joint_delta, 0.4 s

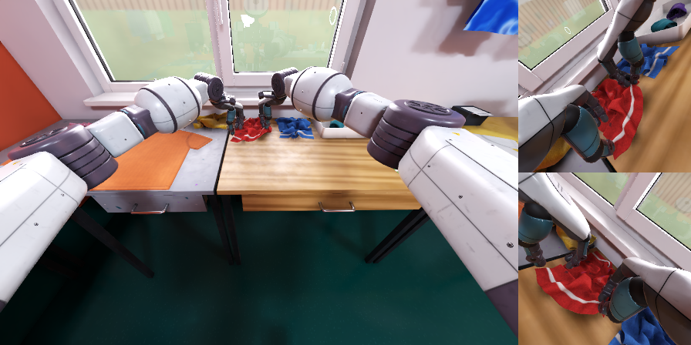R joints 123 15 -86 46 79 -54 12, 1067 -33 821, 0 1 -100, 93 37 0, 0, tips 23 51 152, 30 69 155, 6 65 153. L joints 117 25 -74 58 71 -57 6, 1041 115 815, 3 0 -100, -90 43 -3, 41, tips 21 -27 153, 30 -89 155, 5 -88 154. Torso joints 266. Base. Head 0 42. Camera 266 0 1221, 74 0 -67, 0 -100 0

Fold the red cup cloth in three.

Rt500512496i499488496m500499499 L493503503504499511495501t500501500i500500500m500499500 B500500500
